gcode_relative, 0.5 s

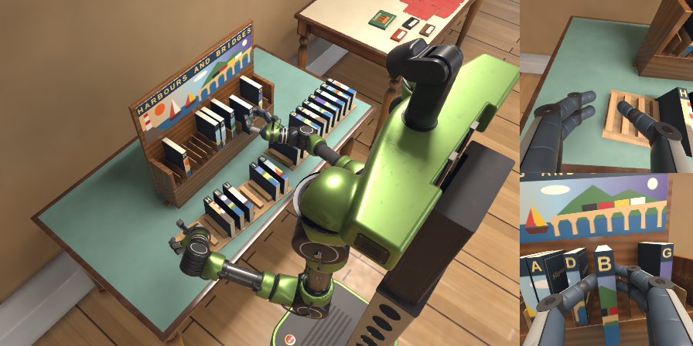R 689 -264 233, 99 -8 9, -8 -100 0, 18, tips 0 -18 145, 12 17 146, -12 17 146. L 540 280 189, 71 0 -71, 0 -100 0, 30, tips 0 24 145, 12 -23 147, -12 -23 146. Base. Camera -96 658 1480, 37 -47 -80, -78 -63 0

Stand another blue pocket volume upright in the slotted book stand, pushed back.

T1 G91 G1 X28.3 Y-0.5 Z-3.9 A0.0 B0.0 C0.0 S23.4
T1 M100 (thumb) 0.0 -23.8 8.5
T1 M100 (index) 0.0 21.8 8.1
T1 M100 (middle) 0.0 21.4 6.6
T2 G91 G1 X-0.3 Y0.0 Z0.2 A0.0 B0.0 C0.0 S29.7
